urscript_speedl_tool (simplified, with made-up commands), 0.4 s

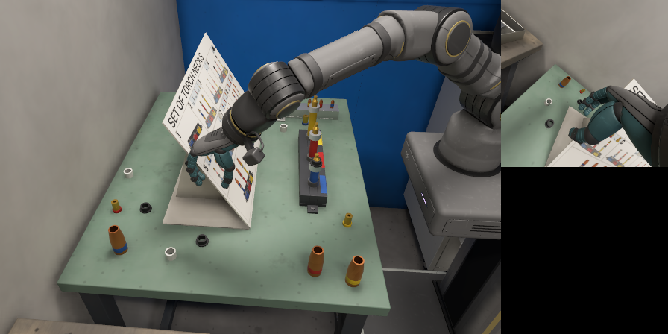R -69 450 500, 0 100 0, -95 0 30, 34, tips 12 16 104, 20 62 105, 6 63 105. Base. Camera 627, 0 64 77, 100 0 0

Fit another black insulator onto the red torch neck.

speedl(in_tool([0.006, 0.050, 0.199, 0.02, 0.00, 0.19]), a=5)
rq_move(147)
set_thumb([0.000, 0.000, 0.000])
set_index([0.000, 0.000, 0.000])
set_middle([0.000, 0.000, 0.000])
set_base([0.000, 0.000, 0.000])
